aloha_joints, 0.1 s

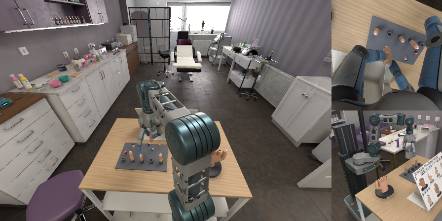R joints -43 11 3 96 -3 80 -32, 467 299 263, 0 1 -100, 40 92 1, 12, tips 0 -15 155, 101 0 154, 0 16 156, -99 0 155. Torso joints 525. Base. Camera 27 173 752, 80 9 -59, 11 -99 0
[-0.745, 0.183, 0.055, 1.682, -0.046, 1.397, -0.555, 0.07, 0.000, -0.015, 0.155, 0.101, 0.000, 0.154, 0.000, 0.016, 0.156, -0.099, 0.000, 0.155, 0.525, 0.000, 0.000, 0.000]

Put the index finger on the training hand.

[-0.671, 0.255, -0.053, 1.769, -0.029, 1.428, -0.713, 0.00, 0.000, 0.011, 0.139, 0.098, 0.000, 0.156, 0.000, -0.022, 0.127, -0.098, 0.000, 0.155, 0.525, 0.000, 0.000, 0.000]
